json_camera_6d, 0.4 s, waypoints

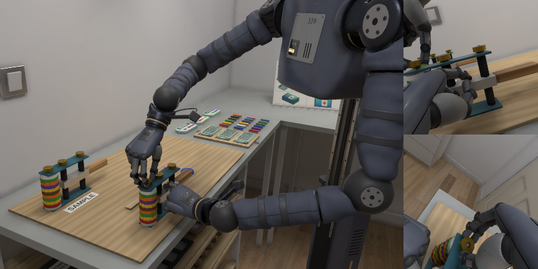R -142 119 902, -4 94 35, -50 28 -82, 18, tips 15 31 124, 24 64 125, 6 63 125, -10 43 56, -22 42 51. L -66 200 981, -27 45 86, 75 65 -11, 0, tips 33 -78 94, 29 -110 121, 6 -40 64, -10 -37 59, -22 -38 54. Camera 1423, 4 -94 -35
{"right": {"position": [-0.142, 0.119, 0.902], "rotation": [0.867, 0.206, -0.454, -0.497, 0.283, -0.820], "gripper": 0.018, "thumb": [0.015, 0.031, 0.124], "index": [0.024, 0.064, 0.125], "middle": [0.006, 0.063, 0.125], "ring": [-0.010, 0.043, 0.056], "little": [-0.022, 0.042, 0.051]}, "left": {"position": [-0.066, 0.200, 0.981], "rotation": [0.607, -0.613, 0.507, 0.750, 0.653, -0.108], "gripper": 0.000, "thumb": [0.033, -0.078, 0.094], "index": [0.029, -0.110, 0.121], "middle": [0.006, -0.040, 0.064], "ring": [-0.010, -0.037, 0.059], "little": [-0.022, -0.038, 0.054]}}

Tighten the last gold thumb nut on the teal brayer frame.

{"right": {"position": [-0.144, 0.119, 0.901], "rotation": [0.202, 0.349, -0.915, -0.979, 0.032, -0.204], "gripper": 0.003, "thumb": [0.017, 0.044, 0.121], "index": [0.022, 0.057, 0.124], "middle": [0.006, 0.057, 0.123], "ring": [-0.010, 0.043, 0.056], "little": [-0.021, 0.041, 0.052]}, "left": {"position": [-0.065, 0.213, 0.984], "rotation": [0.598, -0.617, 0.512, 0.766, 0.627, -0.138], "gripper": 0.000, "thumb": [0.033, -0.078, 0.094], "index": [0.022, -0.085, 0.126], "middle": [0.006, -0.040, 0.064], "ring": [-0.010, -0.037, 0.059], "little": [-0.022, -0.037, 0.055]}}
